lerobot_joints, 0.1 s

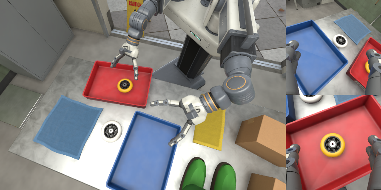R joints -24 87 13 -2 -48 91, 588 67 132, 59 24 -77, 40 -92 2, 126, tips 0 -76 146, 12 74 147, -12 74 147. L joints 39 97 58 49 -67 42, 611 414 261, 79 -24 -56, -13 -96 23, 126, tips 0 75 145, 12 -74 147, -12 -74 147. Torso joints 692. Camera 708 461 738, -19 -34 -92, -83 56 -4
{"right_j1.pos": -24.4, "right_j2.pos": 87.4, "right_j3.pos": 12.5, "right_j4.pos": -2.0, "right_j5.pos": -48.1, "right_j6.pos": 91.3, "right_grip.pos": 100, "right_thumb_x.pos": 0.0, "right_thumb_y.pos": -75.7, "right_thumb_z.pos": 145.7, "right_index_x.pos": 11.5, "right_index_y.pos": 73.8, "right_index_z.pos": 146.6, "right_middle_x.pos": -11.5, "right_middle_y.pos": 73.8, "right_middle_z.pos": 146.7, "left_j1.pos": 39.4, "left_j2.pos": 96.8, "left_j3.pos": 57.8, "left_j4.pos": 48.6, "left_j5.pos": -66.8, "left_j6.pos": 42.3, "left_grip.pos": 100, "left_thumb_x.pos": 0.0, "left_thumb_y.pos": 75.1, "left_thumb_z.pos": 145.4, "left_index_x.pos": 11.5, "left_index_y.pos": -74.1, "left_index_z.pos": 146.5, "left_middle_x.pos": -11.5, "left_middle_y.pos": -74.1, "left_middle_z.pos": 146.5, "t1.pos": 691.8}

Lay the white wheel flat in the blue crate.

{"right_j1.pos": -24.4, "right_j2.pos": 87.6, "right_j3.pos": 12.0, "right_j4.pos": -2.0, "right_j5.pos": -48.3, "right_j6.pos": 91.3, "right_grip.pos": 100, "right_thumb_x.pos": 0.0, "right_thumb_y.pos": -76.3, "right_thumb_z.pos": 145.4, "right_index_x.pos": 11.5, "right_index_y.pos": 74.2, "right_index_z.pos": 146.4, "right_middle_x.pos": -11.5, "right_middle_y.pos": 73.7, "right_middle_z.pos": 146.8, "left_j1.pos": 34.4, "left_j2.pos": 94.4, "left_j3.pos": 80.9, "left_j4.pos": 45.3, "left_j5.pos": -64.9, "left_j6.pos": 39.5, "left_grip.pos": 100, "left_thumb_x.pos": 0.0, "left_thumb_y.pos": 75.2, "left_thumb_z.pos": 145.4, "left_index_x.pos": 11.5, "left_index_y.pos": -74.1, "left_index_z.pos": 146.5, "left_middle_x.pos": -11.5, "left_middle_y.pos": -74.1, "left_middle_z.pos": 146.5, "t1.pos": 691.8}
